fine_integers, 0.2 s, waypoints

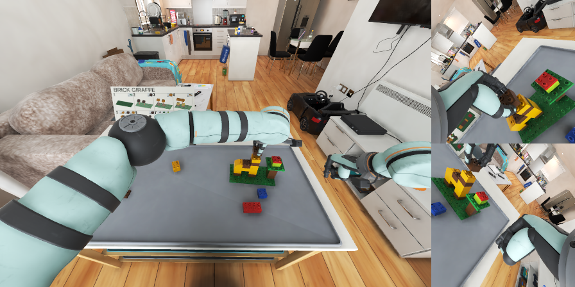R 459 -362 158, 1 0 -100, 99 10 1, 0, tips 17 37 68, 14 40 104, 5 37 62. L 568 -160 171, 0 0 -100, -99 10 0, 30, tips 13 -17 105, 18 -59 106, 3 -60 105. Base. Head 0 31. Camera 188 -3 553, 73 0 -68, 0 -100 0
45885,-36247,15814,21052,23303,106,0,1742,3721,6770,1442,4049,10436,513,3665,6240,56766,-16034,17108,-21014,23299,-40,2965,1305,-1737,10470,1794,-5939,10582,307,-5986,10520,0,0,0,-16,5492

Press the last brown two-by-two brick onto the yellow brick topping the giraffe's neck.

45885,-36241,15815,21048,23300,96,0,1736,3712,6763,1414,4100,10503,512,3664,6229,56772,-16051,16820,-21054,23347,-33,2671,1305,-1934,10452,1790,-5810,10566,368,-5975,10495,-4,16,3,-19,5489
